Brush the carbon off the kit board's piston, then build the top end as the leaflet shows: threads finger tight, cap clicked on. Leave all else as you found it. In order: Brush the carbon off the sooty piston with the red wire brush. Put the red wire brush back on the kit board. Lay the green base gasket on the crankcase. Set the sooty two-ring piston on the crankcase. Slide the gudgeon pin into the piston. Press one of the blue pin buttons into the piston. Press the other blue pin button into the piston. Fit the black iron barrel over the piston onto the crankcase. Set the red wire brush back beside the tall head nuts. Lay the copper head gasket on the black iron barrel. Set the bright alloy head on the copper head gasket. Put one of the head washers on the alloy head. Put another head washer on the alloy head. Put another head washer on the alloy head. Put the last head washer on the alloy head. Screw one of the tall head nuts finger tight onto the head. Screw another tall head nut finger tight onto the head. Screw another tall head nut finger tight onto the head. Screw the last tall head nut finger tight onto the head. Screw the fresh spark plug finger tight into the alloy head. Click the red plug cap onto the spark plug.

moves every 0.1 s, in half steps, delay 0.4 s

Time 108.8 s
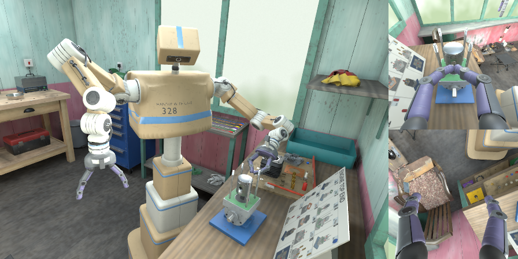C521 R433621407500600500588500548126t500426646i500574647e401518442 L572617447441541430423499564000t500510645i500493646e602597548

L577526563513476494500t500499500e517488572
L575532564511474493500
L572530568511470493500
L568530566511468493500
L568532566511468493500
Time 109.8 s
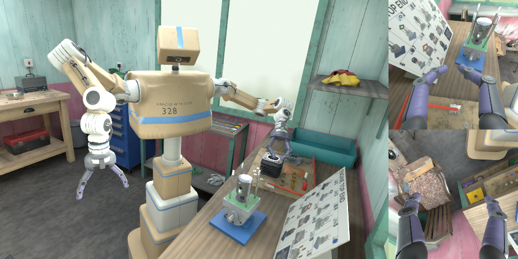C521 R433621407500600500588500548126t500426646i500574647e401519442 L606615474477558422404499528019t500518646i500482647e610587580

L564530565508464494500
L565532563508462496500
L566532566507462498500
L568532566509462499500
L567532564509462499500
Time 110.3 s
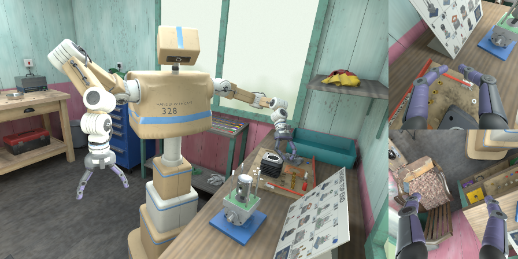C521 R433621407500600500588500548126t500426646i500574647e401519442 L624624491505566425400503495019t500518646i500482647e607580596

L567532564507464498500
L567532568506464500500
L569530569504464499500e483526505
L569528569502466501500e479544495
L565528569501468503500e480544491
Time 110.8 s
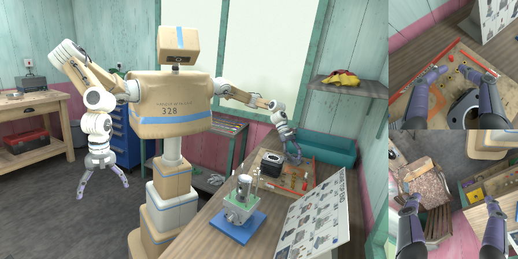C521 R433621407500600500588500548126t500426646i500574647e401519442 L644633508531571436408506462019t500518646i500482647e602584604

L564528571501468503500e483538488
L565528574499468502500e487530489
L563528575499470502500e492518493
L559526580497472501500e497508497
L555522579496474501500e501500498
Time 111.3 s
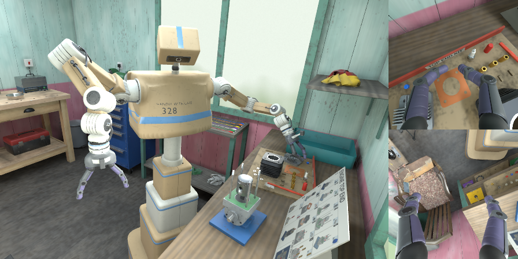C521 R433621407500600500588500548126t500426646i500574647e401519442 L664642527548573451424506435019t500518646i500482647e596592605

L548520574496476501500
L544520567496478501500
L530520547497484501500
L516518527500492500500
L505508510500496500500
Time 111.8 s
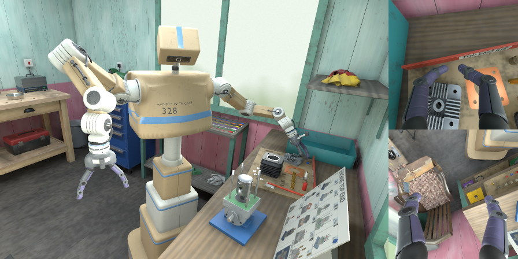C521 R434621407500600500588500548126t500426646i500574647e401519442 L681650548557573463444503417019t500518646i500482647e594596604

hold
L496496501
hold
L497500501
L500512500
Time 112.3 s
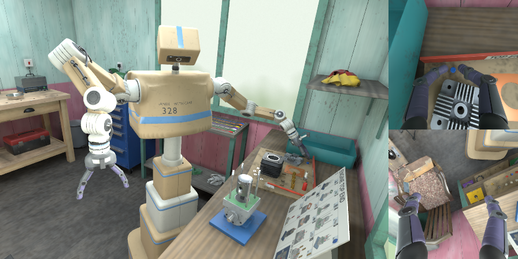C521 R434621407500600500588500548126t500426646i500574647e401519441 L689655559560573469454500411019t500518646i500482647e596596602

L502522501501500498500
L500520500
L498516499
L497510501
hold
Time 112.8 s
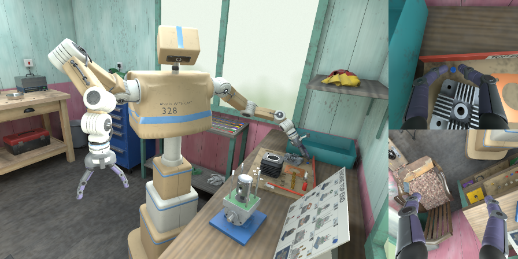C521 R434621407500600500588500548126t500426646i500574647e401519441 L689657559560573469454500411019t500518646i500482647e596597601

hold
hold
hold
L496496499
hold
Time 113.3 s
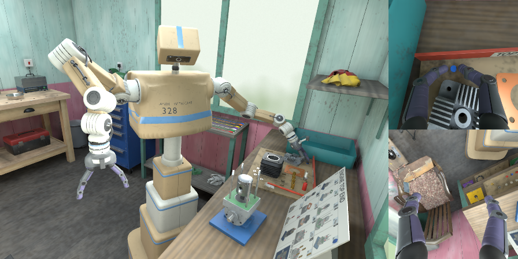C521 R434621407500600500588500548126t500426646i500574647e401519441 L690661559561573469455501411019t500518646i500482647e596598599

L496496499
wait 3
L499498502
L499502504500502500500
hold
L497498501
hold
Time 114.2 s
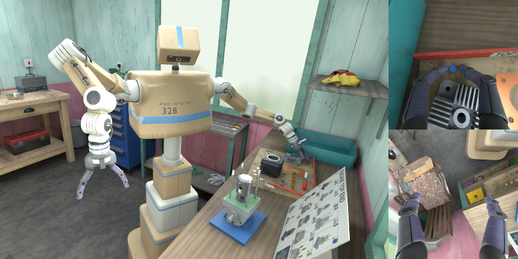C521 R434621407500600500588500548126t500426646i500574647e401519441 L690661559561573469455501411019t500518646i500482647e595599599

Lt500495500i500506500
hold
Lt500495500i500506500
Lt500495500i500506500
Lt500495500i500506500
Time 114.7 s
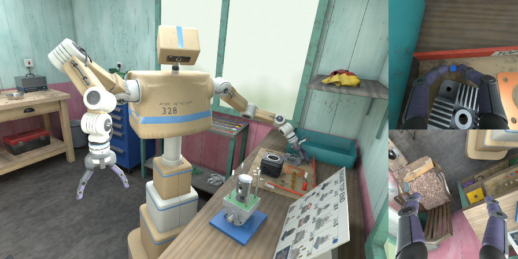C521 R434621407500600500588500548126t500426646i500574647e401519441 L690662559561573469454501411019t500518646i500482647e596598599

Lt500495500i500506500
Lt500495500i500506499
Lt500496498i500507497
Lt500491496i500515493
Lt500489495i500517492
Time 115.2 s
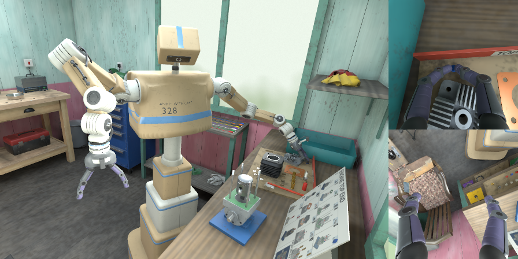C521 R434621407500600500588500548126t500426646i500574647e401519441 L690662559561573469454501411002t500510646i500491647e596598599

L497492501i500517492
L497486501
L497478501
L497474501
L497478501
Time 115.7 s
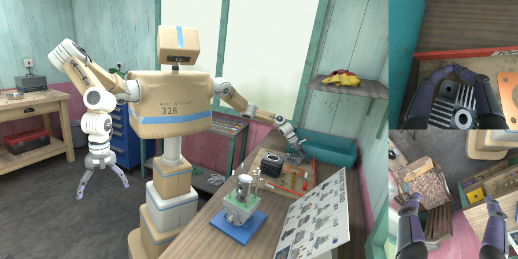C521 R434621407500600500588500548126t500426646i500574647e401519441 L690662559561573469454501411000t500507646i500493647e596598599

hold
hold
hold
L497472497499502502500
L494450494501506503500
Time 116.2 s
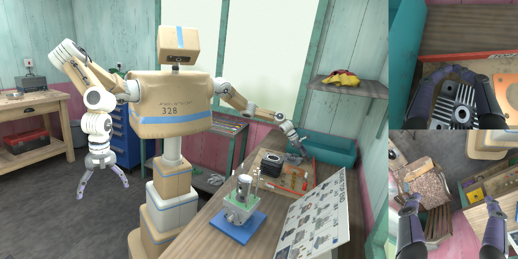C521 R434621407500600500588500548126t500426646i500574647e401519441 L690658559561573469454501411000t500507646i500493647e596597600

L485452482504516508500e524462504
L479464469507526511500
L473472461511534512500t500488494i500519490
L470478460512536508500t500486493i500522488
L468480459510536501500t500484492i500525486
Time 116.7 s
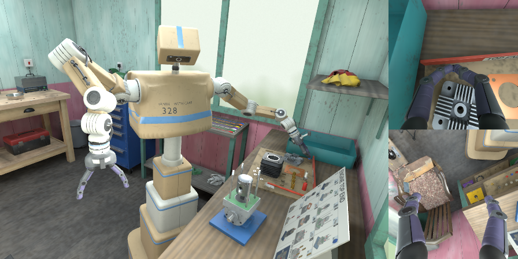C521 R434621407500600500588500548126t500426646i500574647e401519441 L689652558558574467451500413000t500507646i500493647e597595601

L464480458510536497500t500489495i500517492
L463482460509536493500
L463482460510538491500
L463482460510536491500i500517491
L463482460508536490500
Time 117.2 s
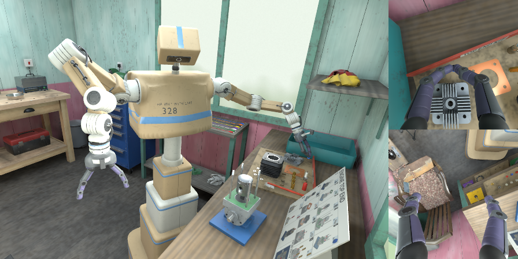C521 R434621407500600500588500548126t500426646i500574647e401519441 L683647547543581460428504430000t500507646i500493647e603586599

L463482461506536489500
L464480464507536487500
L461480465507536487500
L461482465507536487500
L461484465505536487500
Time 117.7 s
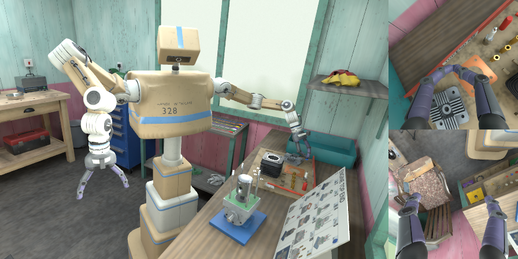C521 R434621407500600500588500548126t500426646i500574647e401519442 L672643535535582454409517462000t500507646i500493647e604584599

L463482468505534485500
L462482470505534485500e506484502
L463480468503536484500
L462482470503536486500
L463482472503534486500
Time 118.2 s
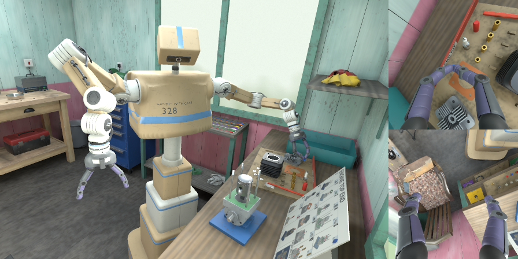C521 R434621407500600500588500548126t500426646i500574647e401519442 L663639525528581448405531495000t500507646i500493647e605582599

L463482472502534484500
L464482470502536484500
R497498501 L465482473500534483500
L465482473500534483500
L464482475500534481500
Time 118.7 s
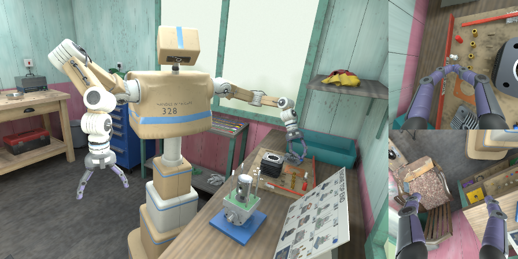C521 R434621407500600500588500548126t500426646i500574647e401519442 L653635516522579443414544527000t500507646i500493647e606579600

L464480475500534481500
L464484475500534483500
L466482475500534483500
L466482475500534483500
L464482475500534483500
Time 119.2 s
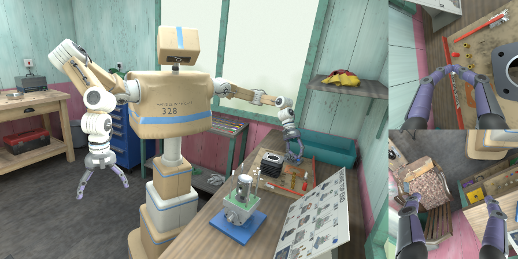C521 R434621407500600500588500548126t500426646i500574647e401519442 L644631508516577438436556552000t500507646i500493647e607577599

L466482475498534482500
L466482475498534482500
L466482475498534482500
L466482475498534482500
L466482475496532482500
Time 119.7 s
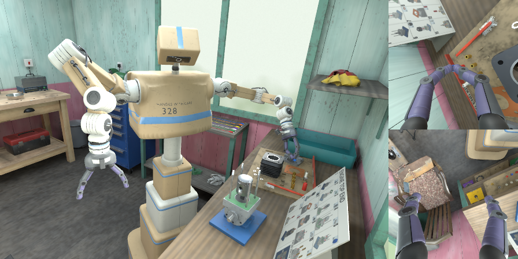C521 R434621407500600500588500548126t500426646i500574647e401519442 L635627500508575434466564569000t500507646i500493647e609573597

L466482475496532482500
L466482475496534482500
L469482474496534482500
L469482474496532482500
L467482474494532481500
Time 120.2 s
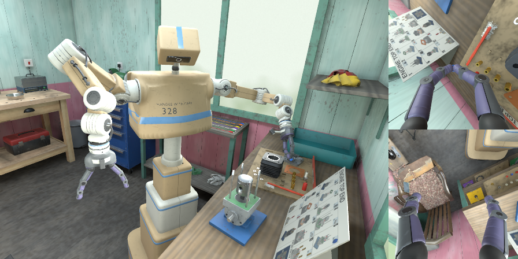C521 R434621407500600500588500548126t500426646i500574647e401519442 L626623492500572431500569572000t500507646i500493647e610573593

L466482475494532481500
L468482476494532481500
L469482474493532483500
L468482472493534483500
L468482472494532481500
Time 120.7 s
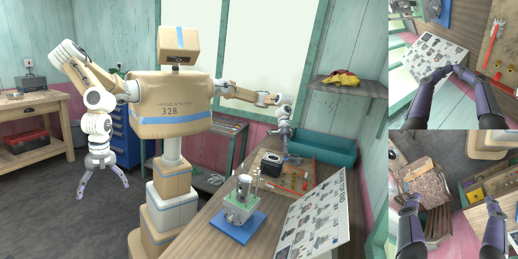C521 R434621407500600500588500548126t500426646i500574647e401519442 L617619485490570429535569564000t500507646i500493647e611577587

L468482472492532480500
L465482473492532480500
L465480473492532480500e504494463
L466480471490532481500e506486464
L466482471490532481500e503496463
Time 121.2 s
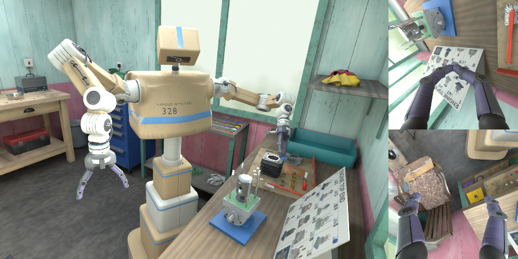C521 R433621407500600500588500548126t500426646i500574647e401519442 L609615477481569430564563544000t500507646i500493647e613580578

L463482472490532481500
L461480472490530481500e501492460
L461480472490530481500e501488462
L464482470488532481500e499490460
L464482470487532483500
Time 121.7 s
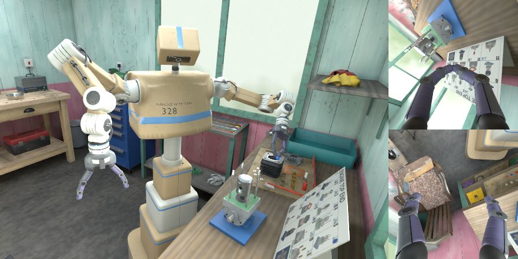C521 R433621407500600500588500548126t500426646i500574647e401519442 L599610468472567431584552516000t500507646i500493647e614579568

L461480472490532481500e497484454
L463482472490530481500e498478459
L462482470488530481500
L462482470488532481500
L461484472488532481500
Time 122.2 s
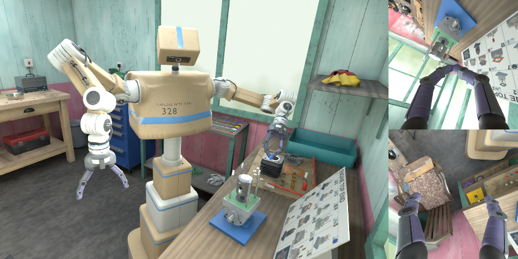C521 R433621407500600500588500548126t500426646i500574647e401519442 L589606460463565434592537485000t500507646i500493647e614576558

L459490473488530481500
L456498474487528483500
L456508474485530482500
L459524477487528483500
L475552487491516490500
